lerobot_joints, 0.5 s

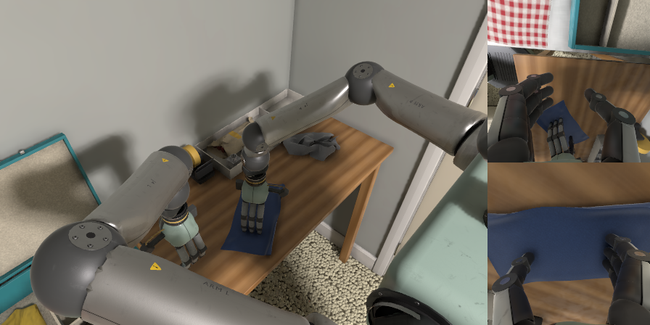R joints 94 13 -119 78 -63 10 33, 576 -83 17, -1 0 -100, -55 83 0, 112, tips 0 -66 145, 23 64 147, 0 64 147, -23 64 147. L joints 113 32 -123 101 -65 11 -22, 560 194 134, 7 0 -100, 100 2 7, 49, tips 0 34 145, 23 -33 147, 0 -32 147, -23 -33 147. Torso joints 705. Base. Camera 96 406 886, 53 -49 -69, -70 -72 -3
{"right_j1.pos": 94.0, "right_j2.pos": 13.0, "right_j3.pos": -119.0, "right_j4.pos": 78.3, "right_j5.pos": -63.2, "right_j6.pos": 9.6, "right_j7.pos": 32.8, "right_grip.pos": 89, "right_thumb_x.pos": 0.0, "right_thumb_y.pos": -65.8, "right_thumb_z.pos": 144.8, "right_index_x.pos": 23.0, "right_index_y.pos": 64.0, "right_index_z.pos": 146.7, "right_middle_x.pos": 0.0, "right_middle_y.pos": 64.0, "right_middle_z.pos": 146.6, "right_ring_x.pos": -23.0, "right_ring_y.pos": 64.1, "right_ring_z.pos": 146.6, "left_j1.pos": 113.0, "left_j2.pos": 32.1, "left_j3.pos": -123.2, "left_j4.pos": 100.9, "left_j5.pos": -64.6, "left_j6.pos": 11.0, "left_j7.pos": -22.1, "left_grip.pos": 39, "left_thumb_x.pos": 0.0, "left_thumb_y.pos": 34.1, "left_thumb_z.pos": 145.0, "left_index_x.pos": 23.0, "left_index_y.pos": -32.5, "left_index_z.pos": 146.7, "left_middle_x.pos": 0.0, "left_middle_y.pos": -32.4, "left_middle_z.pos": 146.8, "left_ring_x.pos": -23.0, "left_ring_y.pos": -32.6, "left_ring_z.pos": 146.6, "t1.pos": 705.1, "forward.pos": 0.0, "left.pos": 0.0, "turn_left.pos": 0.0}

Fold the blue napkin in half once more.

{"right_j1.pos": 95.6, "right_j2.pos": 15.3, "right_j3.pos": -121.7, "right_j4.pos": 80.7, "right_j5.pos": -61.0, "right_j6.pos": 10.3, "right_j7.pos": 20.0, "right_grip.pos": 89, "right_thumb_x.pos": 0.0, "right_thumb_y.pos": -66.2, "right_thumb_z.pos": 144.8, "right_index_x.pos": 23.0, "right_index_y.pos": 64.3, "right_index_z.pos": 146.9, "right_middle_x.pos": 0.0, "right_middle_y.pos": 63.8, "right_middle_z.pos": 147.0, "right_ring_x.pos": -23.0, "right_ring_y.pos": 63.2, "right_ring_z.pos": 146.9, "left_j1.pos": 113.0, "left_j2.pos": 32.1, "left_j3.pos": -123.2, "left_j4.pos": 100.9, "left_j5.pos": -64.6, "left_j6.pos": 11.0, "left_j7.pos": -22.1, "left_grip.pos": 39, "left_thumb_x.pos": 0.0, "left_thumb_y.pos": 35.2, "left_thumb_z.pos": 145.1, "left_index_x.pos": 23.0, "left_index_y.pos": -32.8, "left_index_z.pos": 146.7, "left_middle_x.pos": 0.0, "left_middle_y.pos": -32.7, "left_middle_z.pos": 146.8, "left_ring_x.pos": -23.0, "left_ring_y.pos": -32.9, "left_ring_z.pos": 146.6, "t1.pos": 705.0, "forward.pos": -0.1, "left.pos": 0.0, "turn_left.pos": 0.0}
